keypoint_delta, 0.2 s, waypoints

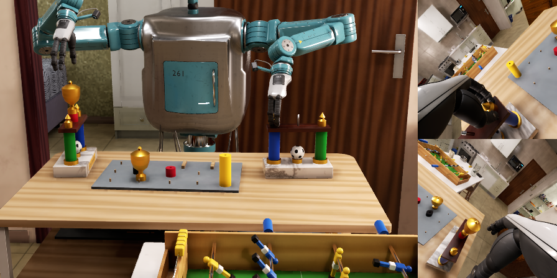R -451 300 1930, 0 100 0, -18 0 -98, 96, tips 15 -12 123, 21 106 124, 4 106 125. L 193 451 1767, 1 100 1, 14 -1 99, 15, tips 16 -31 125, 24 -61 125, 7 -62 126. Base. Camera 617, 0 27 96, 100 1 0

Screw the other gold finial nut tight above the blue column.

R500500500500500499500500499 L501500499504500482494500516t499475491i498509497m499513495
